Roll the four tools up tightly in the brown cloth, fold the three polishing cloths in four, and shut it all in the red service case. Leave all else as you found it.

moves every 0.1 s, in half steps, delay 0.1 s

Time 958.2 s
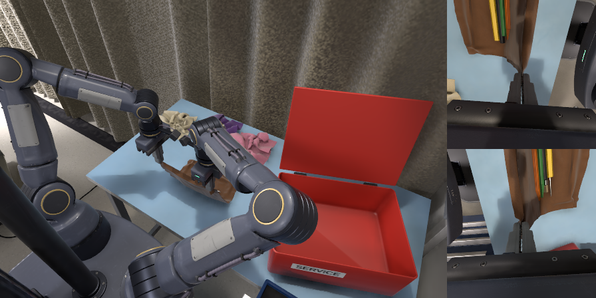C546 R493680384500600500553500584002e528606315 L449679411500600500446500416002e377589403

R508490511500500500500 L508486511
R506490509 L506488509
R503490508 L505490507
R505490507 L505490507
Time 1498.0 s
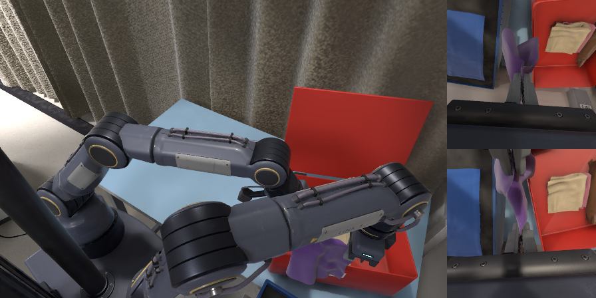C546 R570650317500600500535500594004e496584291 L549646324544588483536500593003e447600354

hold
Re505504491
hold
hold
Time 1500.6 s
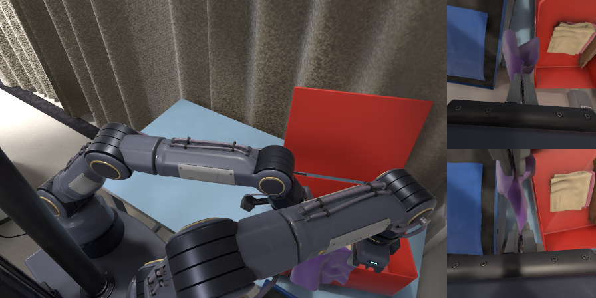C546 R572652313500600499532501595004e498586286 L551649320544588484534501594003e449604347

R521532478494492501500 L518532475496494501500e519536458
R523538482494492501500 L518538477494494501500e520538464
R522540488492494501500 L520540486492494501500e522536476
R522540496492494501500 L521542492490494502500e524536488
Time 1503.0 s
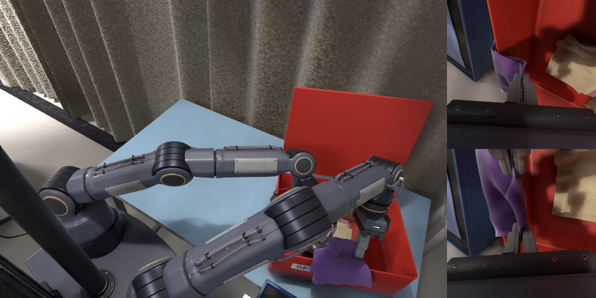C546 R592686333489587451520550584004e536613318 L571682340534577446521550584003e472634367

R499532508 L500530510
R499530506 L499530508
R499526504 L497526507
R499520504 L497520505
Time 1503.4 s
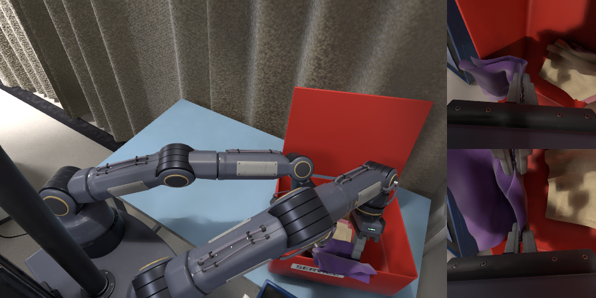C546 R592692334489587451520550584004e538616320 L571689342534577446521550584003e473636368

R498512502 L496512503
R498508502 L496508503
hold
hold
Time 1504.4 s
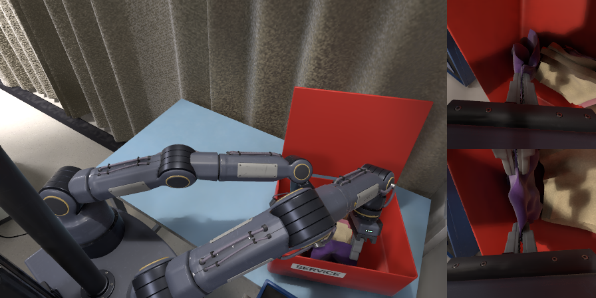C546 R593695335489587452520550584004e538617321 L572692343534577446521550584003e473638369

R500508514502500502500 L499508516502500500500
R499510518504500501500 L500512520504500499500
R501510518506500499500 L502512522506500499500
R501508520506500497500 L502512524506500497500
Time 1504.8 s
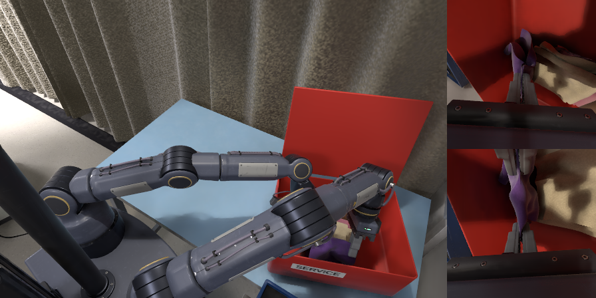C546 R593697338488588453520548585004e539619322 L573694346535578447522548585003e474640370

R502508522508500497500 L500510524508500497500
R500508524508500499500 L501510528508500497500
R502508524508500499500 L501510528508498499500
R502508522508500499500 L501512526508498499500
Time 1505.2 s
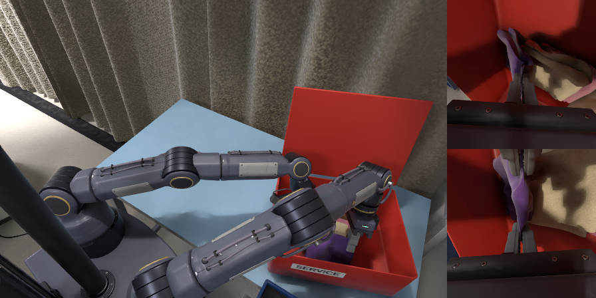C546 R594699343490590458521543588004e540621323 L574697352536580451523543587003e474642372

R501510520510500496500 L500512524510500498500
R501510520510500496500 L502514524510500496500
R501510520511500496500 L502514524511500496500
R500512520512500498500 L500512524511500496500
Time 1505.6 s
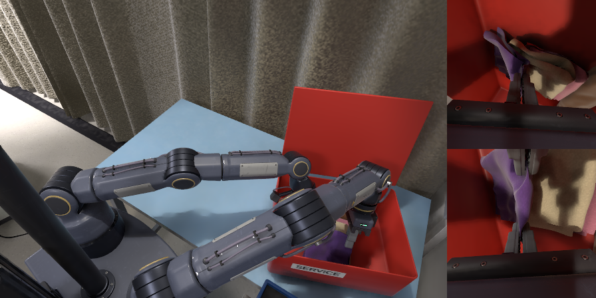C546 R595702348492593465522536591004e540622323 L575700358538582458523536590003e475645373

R499512518512500498500 L500512522511500496500
R501512520511498496500 L500512522512500498500
R501510518511500496500 L500512520512500498500
R500508514510500498500 L499510518510500496500
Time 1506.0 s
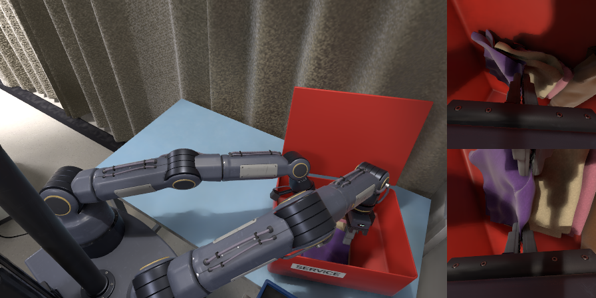C546 R596705352493596471522529593004e541622322 L576703362539585464524529593003e475645373

R500506510508500499500 L498508513508500497500
R499504506 L497504507
L496500503502498500500
hold
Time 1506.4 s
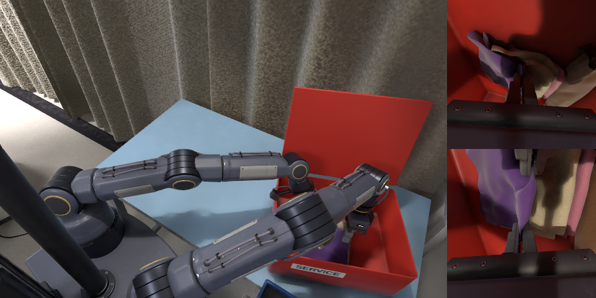C546 R596706354494597476522525594004e541622322 L576704364540586467524525594003e475645373

L496498501
hold
hold
R498498500502500500522 L496498501500500500517
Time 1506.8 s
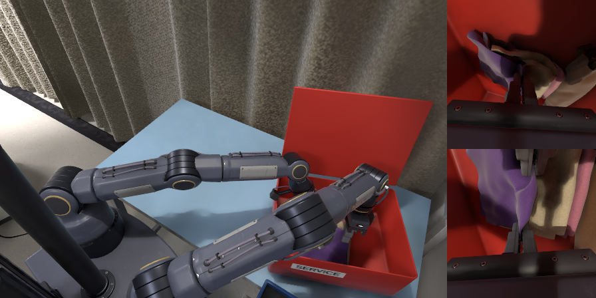C546 R596706354494597476522525594004e541622322 L576704364540586467524525594003e475645373

hold
hold
L496498499
hold
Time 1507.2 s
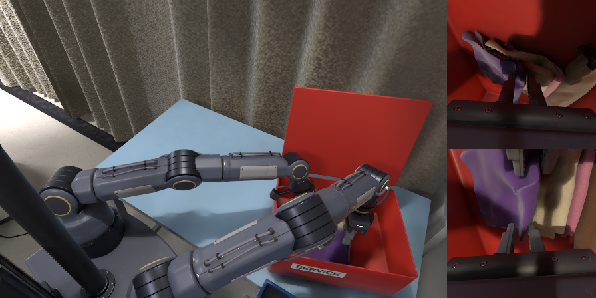C546 R596706354494597476522524594026e541622321 L576704364540586467523525594020e475646373

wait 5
R496496503
R497496505 L494498503502500500503
R499494508 L495496505
R500494512502500498497 L495496505504502497504
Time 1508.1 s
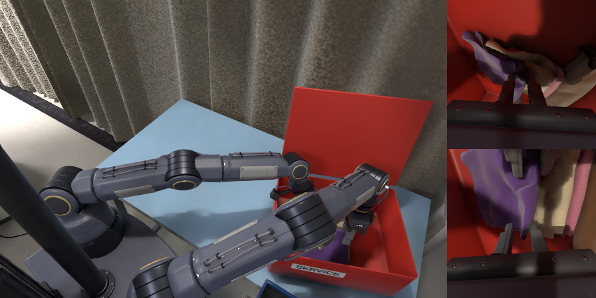C546 R596706354494597476522524594026e541623322 L576704364540586468524524594020e475645373

R500494514504500497497 L495496507
R500492514 L495496507504500497504
R503492516504500499500 L497494507
R501492518504500499503 L497492507504500499500
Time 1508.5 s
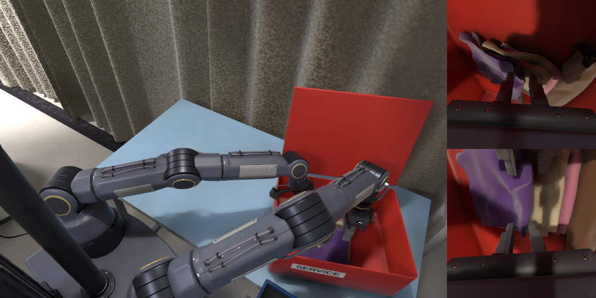C546 R597705357495597478522523595023e541623323 L576704366541586469524522594025e475644373

R501488516504500499500 L495490507504500499500
R501484516504500497505 L495488507504500499503
R501480516504500497500 L497484507506500499500
R501480518506500499506 L497484507506500499500
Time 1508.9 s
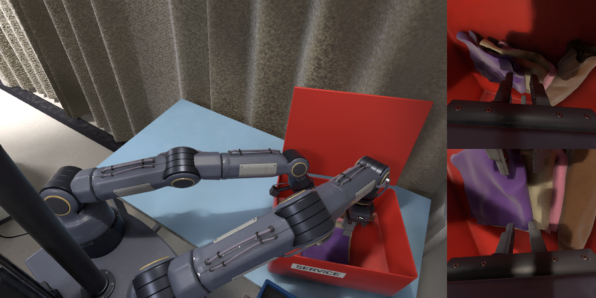C546 R598703361496598481523520595027e541623324 L576702367541587472524519595028e475643372

R501480516506500499500 L497480505504500497500
R500478514 L495478505504500497500
R498472511506500497500 L494472503506500497500
R497468505508500499500 L494468501508500499503
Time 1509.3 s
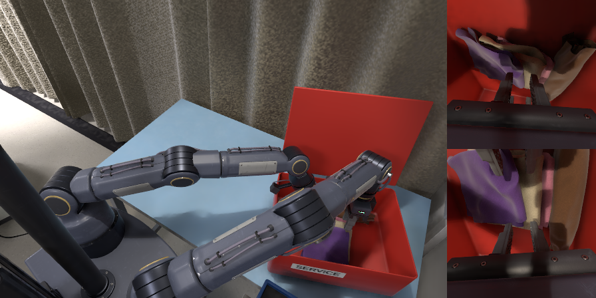C546 R598699364496599484523517596029e541623325 L577699368542587474525516596028e474641372

R495462497508500499500 L493462495508500499500
R493460493506500499500 L492458491508500499500
R490454488506500497500 L490452488506500497500
R488450480506500499500 L485450484504500499500
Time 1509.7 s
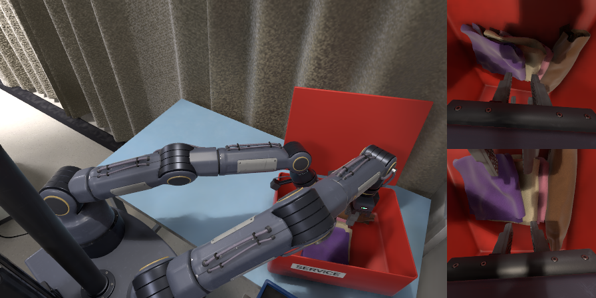C546 R598692364498599489523511597029e538617321 L576691367543588480525510596031e472634369

R486448476504500499500 L484444480504500499500
R486450476504500499500 L485450482504500499500
R487462482 L487462486504500499500
R490474488502500500500 L490474492
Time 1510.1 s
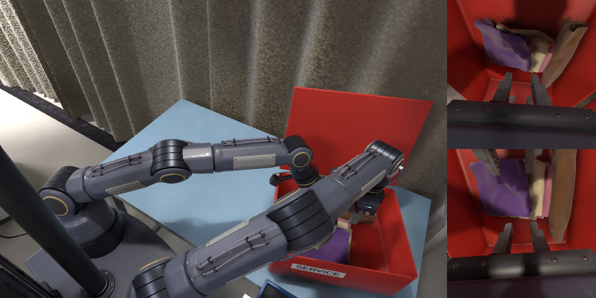C546 R596682359499600492523508597029e535611315 L574681364544588482525507597031e469628365

R495488495 L495486495
R498494498
hold
hold
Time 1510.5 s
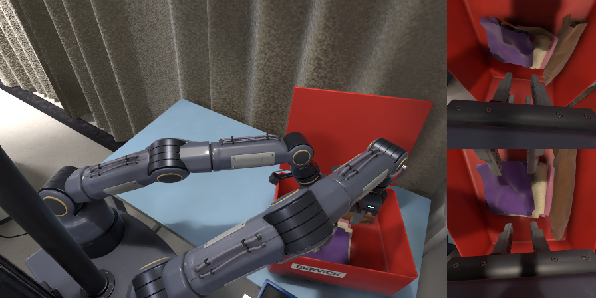C546 R595680358498600493523507597029e534610314 L573678363544588483525507597031e469628365

R496494499 L492494499500500498497
R496488499502504500500 L486488500499500496500e490478488
R496480499502506498500 L480478503499498494500e481462485
R497472496502510498500 L473470507497498494497
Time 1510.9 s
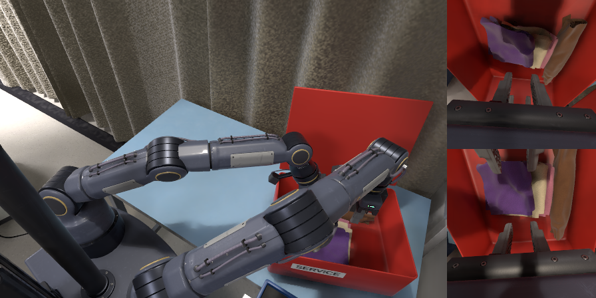C546 R595678358498600494524507597029e534609314 L572677363545587482525507597028e467623363

R498464498504512499500 L467460508497498492500
R498460498506514499500 L461454509497496492500
R495456497506516497500 L457448508496496490500
R495454497506518497500 L455448510496496490500
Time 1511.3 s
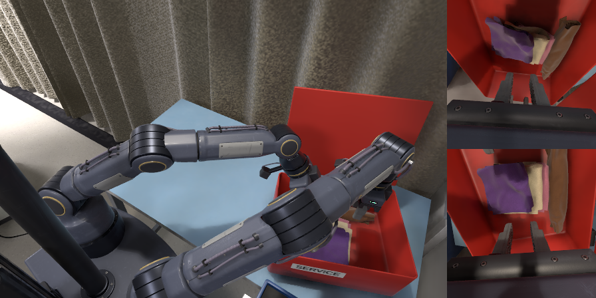C546 R595671358499600496533504594029e532607313 L566669365550584481523508597027e458610362

R496452499506522499500 L456448514496496490500
R496458499506524499500 L460452515496498490500
R495460497506528499500 L461456519496498490500
R493464497506530499500 L461460521496498490500
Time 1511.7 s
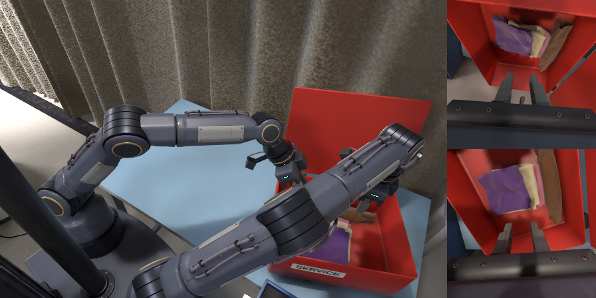C546 R595663357500600500547500588029e530605312 L558659368556580480522509597027e447599363

R494466499506534501500 L464462525494498491500
R494468499506538501500 L466464526494498491500
R494468499506540501500 L466466528494498491500
R492468499506538501500 L466466528494498491500
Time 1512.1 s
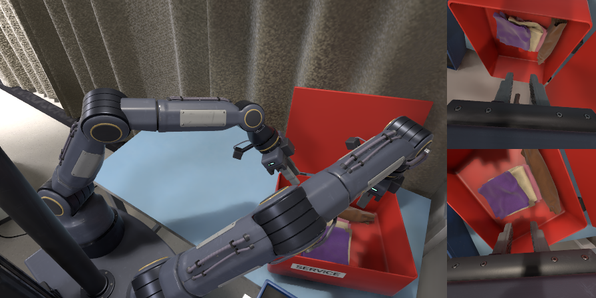C546 R594656357500600505568496573029e528603311 L551652373562575478521511597027e438592367

R492468499508538501500 L464466529494498491500
R494468499508540501500 L466466528494498491500
R493468497506540501500 L466466526494498491500
R494470499506538501500 L466466528494498491500
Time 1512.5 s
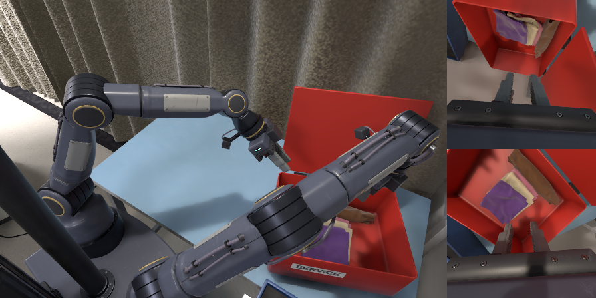C546 R593650357502599510586493551029e526600309 L544645378567570476520514597027e430587372

R494470499506538501500 L465466531496498490500
R493468497508538501500 L466466528496498490500
R493468497508540501500 L468466526494498491500
R494470499509540503500 L470466528494498491500
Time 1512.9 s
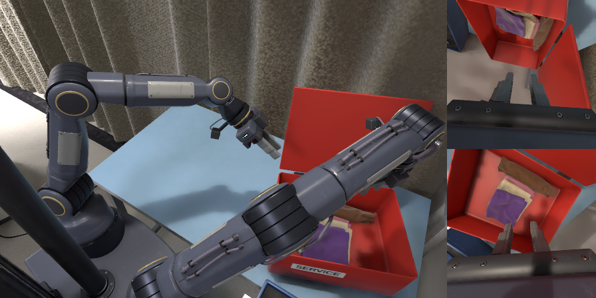C546 R593645357504599514595492529029e524599309 L539639384572565475520515597027e423585376

R492470501509538503500 L475468529494498491500
R492468501509538505500 L481470530497498492500
R490468502509538507500 L487470531497498492500
R490470504511534506500 L493472528497498492500
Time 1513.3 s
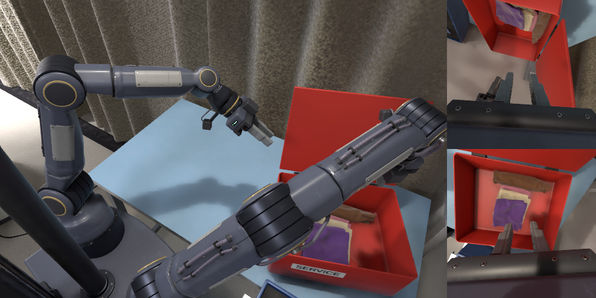C546 R592638357506598519600494497029e521596307 L534632390576559474519517597027e416583380

R494480503507522503500 L495482519
R496492501502508502500
hold
hold
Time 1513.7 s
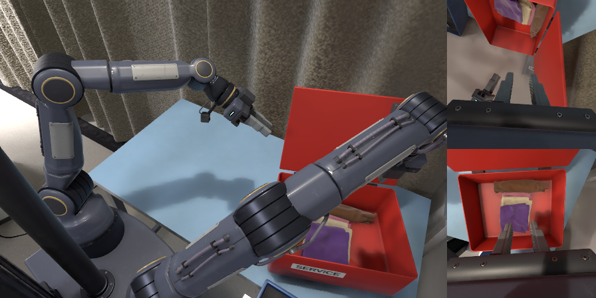C546 R591635357506597522599497484029e521596307 L534629394578557474519518596027e415583382

hold
hold
R494486501507516503500 L496488513498500498500
R492474503511530506500 L498478525495500497500
R490468504514536508500 L497472531495500495500
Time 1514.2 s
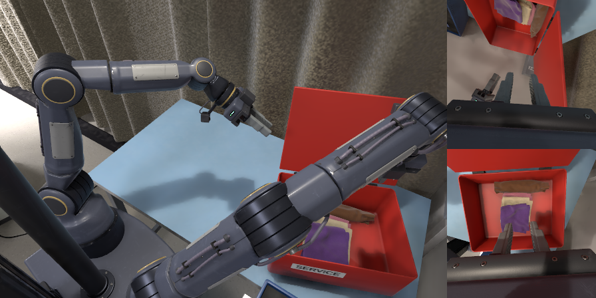C546 R591633357506597524597499477029e520595306 L534628395578556473519519596027e415583383

R490470504512536508500 L497472529495500493500
R490470504512538508500 L497472531497498492500
R490468504514538508500 L497472531497498492500e503502508
R490468504514536508500 L495472531497498494500
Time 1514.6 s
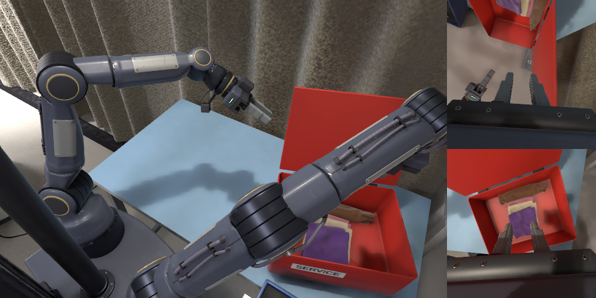C546 R590628358508595530590507456029e519594306 L534623401580552472519521596027e415584385

R490468504514536508500 L497472531495498493500
R490470504512536508500 L497474531495498493500
R491470506512538508500 L497474531497498492500
R493470505514538508500 L497476529497498494500
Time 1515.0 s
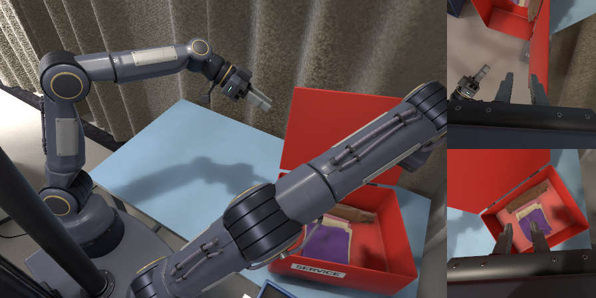C546 R589622359511592536572518433029e515592304 L534618408583547472519524595027e416584388

R493470505514536510500 L501480526497500494500
R491474506514534512500 L504486522497500496500
R492476510512534512500 L508490521497500496500
R492476510513534514500 L511494518
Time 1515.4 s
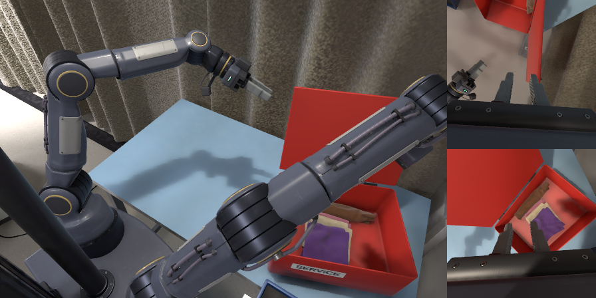C546 R588616360514590542551529419029e513591302 L535614413585544471519525595027e418586390

R492476512515534516500 L513496516500498498500
R494476511515534516500 L515498514500498498500
R493476509515534516500 L515500514
R492478512515532516500 L513500516500500498500
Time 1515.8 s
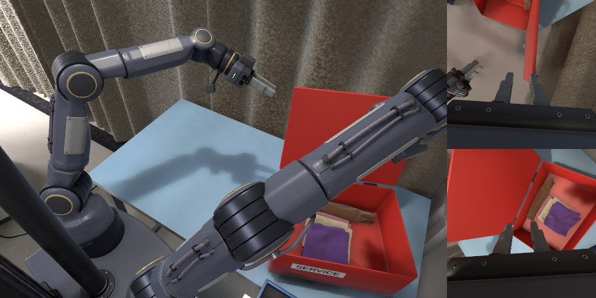C546 R587612362515587546529541413029e513590303 L538614416586543472519525595027e420587391

R492478512515532516500 L515498514499500496500
R492478512515532514500 L515498514
R492478510515530514500 L512498512
R493482509512528512500 L510500510
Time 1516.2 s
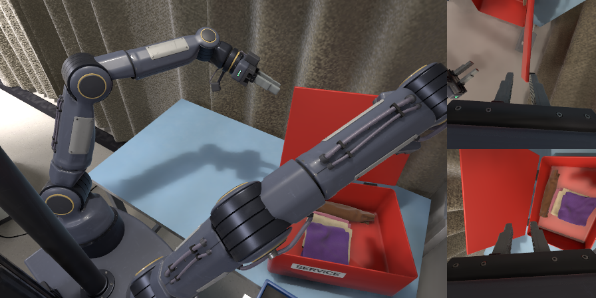C546 R586608365517584551504551414029e511590302 L541614419586542471519525595027e424589393

R495486507508522511500 L508498509498500498500
R495490505505514507500 L505498507
R496492503505508503500
R496494501502504502500 L498498500
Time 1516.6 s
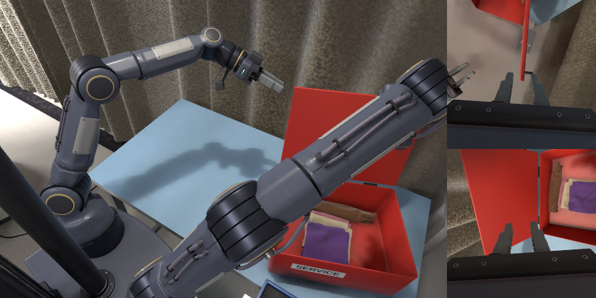C546 R586605367519582554485557419029e510589302 L544614421586541471519526595027e427591395

hold
hold
hold
L500500500500498500497
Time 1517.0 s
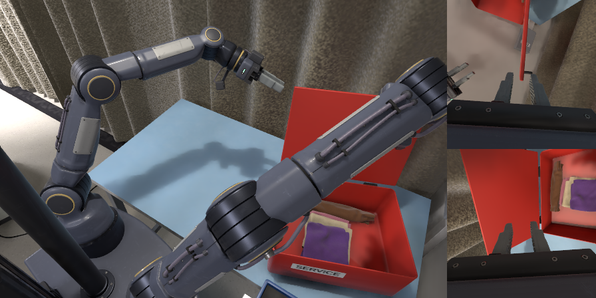C546 R586605367520582554484557420029e510589302 L544614422587541471519526595027e427591395

R496498499 L506502497
L515506495502500500500
L521508492
L525512494
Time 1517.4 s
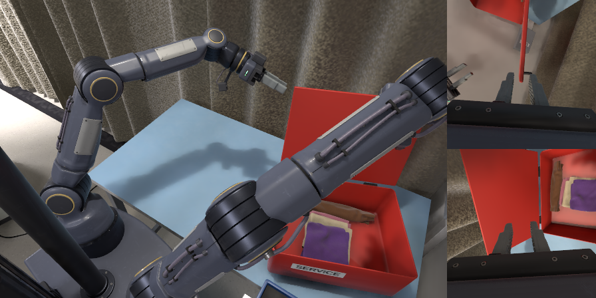C546 R586605367520582554484557420029e510589302 L547615421587541472519525595024e430593395

L525510492
L523510494
L519508493
L517508493500498498500
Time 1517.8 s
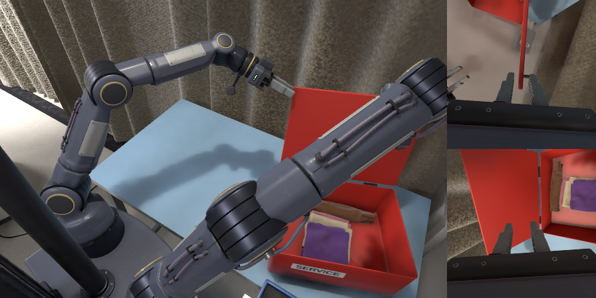C546 R586605367520582554484557420029e510589302 L553618419587541472519525595024e434595395

L517508493
L515508493
L513506496
L510502496
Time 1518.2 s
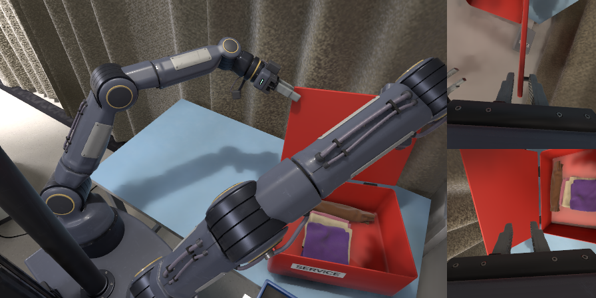C546 R586605367520582554484557420029e510589302 L557620418587541472518525595024e437597395

L504502497
L500500498
hold
hold
hold
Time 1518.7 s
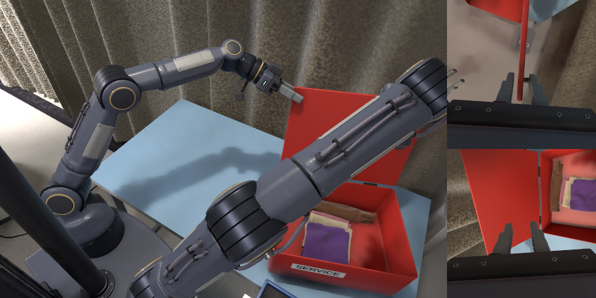C546 R586605367520582554484557420029e510589302 L558620418587541472518525595024e438597395

L496498499500500500493
hold
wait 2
L496498501500500500496
hold
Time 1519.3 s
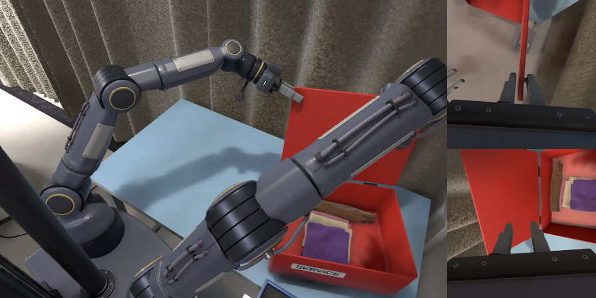C546 R586605367520582554484557420029e510589302 L558620418587541472518525595013e438597395

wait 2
L495496497502500500500
L495496495
L494496491504500499500
L494496487506500499500
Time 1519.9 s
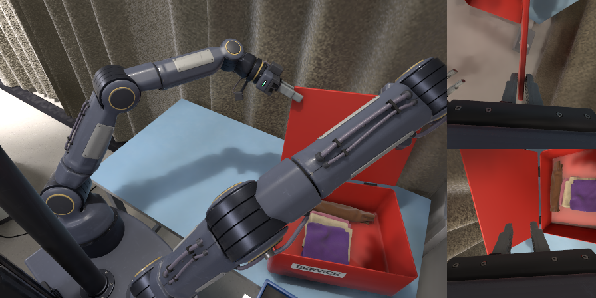C546 R586605367520582554484557420029e510589302 L558620417587541473518524595013e438597394

L493494483508502499500
L492494479510502498500
L492494479510500496500
L492494477510500496500
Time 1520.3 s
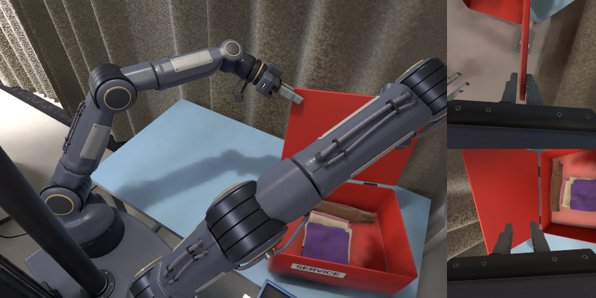C546 R586605367519582554484557420029e510589302 L557619414587542474519519596013e435594391

L492494479510500498500
L492494479510500498500
L492496479510500498500
L492496479510500498500
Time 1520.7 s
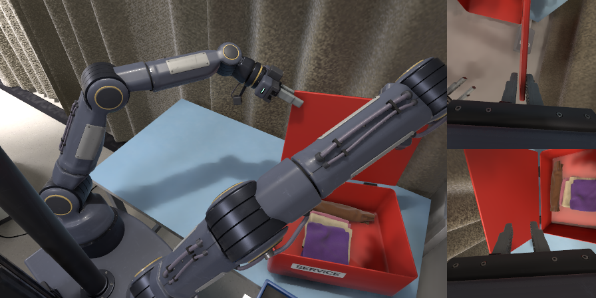C546 R586605367519582554484557420029e510589302 L556618409588542477520512597013e433592388

L492496479510500498500
L492496479510500498500
L490496477510500498500e492492479
L492498477510500498500e492492479
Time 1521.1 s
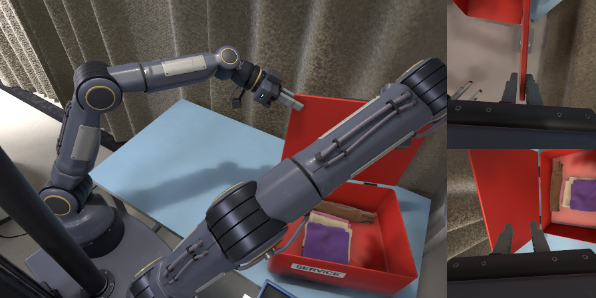C546 R586605367519582554484557420029e510589302 L555618405588542480520504598013e431590385

L492498477510500496500e491492483
L492498479510500496500
L492498479508500499500
L492498479510500498500
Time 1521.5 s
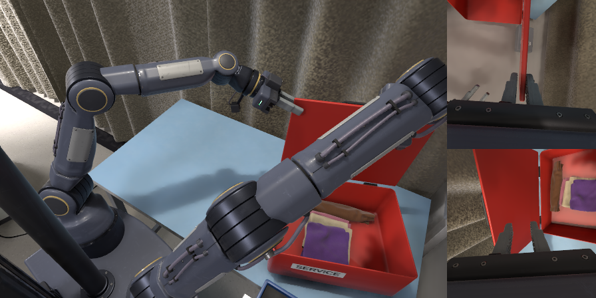C546 R586605367519582554484557420029e510589302 L554618401589542483520498598013e428588381

L493498481508500499500
L493498485506500499500
L494498489504500499500
L495498493504500499500
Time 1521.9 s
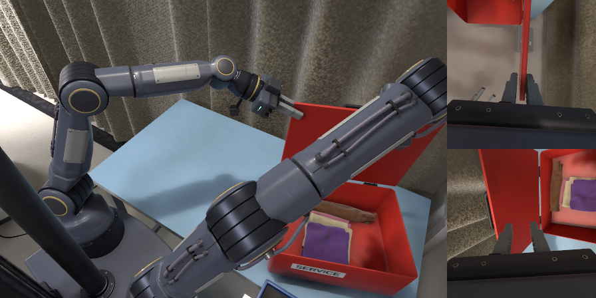C546 R586605367519582554484557420029e510589302 L554618397589542485520492598013e427587379

hold
hold
hold
L495498497502500500500
L495500493
